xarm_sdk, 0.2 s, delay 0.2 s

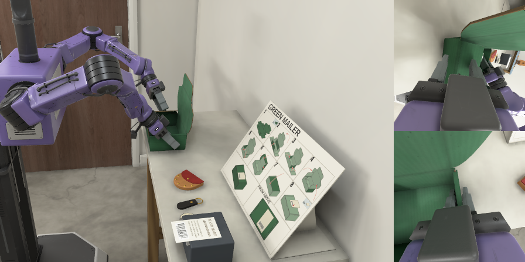R 544 -84 909, 69 -7 -72, 3 -99 13, 18. L 520 125 960, 40 -60 -70, 3 -75 66, 52. Base. Camera 383 -1321 1606, 17 87 -46, 98 -17 6
right.set_servo_cartesian([544.3, -84.3, 908.9, 169.9, -42.7, 8.8])
right.set_gripper_position(159)
left.set_servo_cartesian([520.5, 124.7, 959.8, 136.6, -16.4, 17.1])
left.set_gripper_position(473)
base.move(0.0, 0.0, 0.0)

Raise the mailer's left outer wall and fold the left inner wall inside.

right.set_servo_cartesian([546.4, -85.6, 902.4, 168.8, -43.6, 9.2])
right.set_gripper_position(139)
left.set_servo_cartesian([531.3, 111.7, 944.2, 152.6, -29.3, 16.5])
left.set_gripper_position(446)
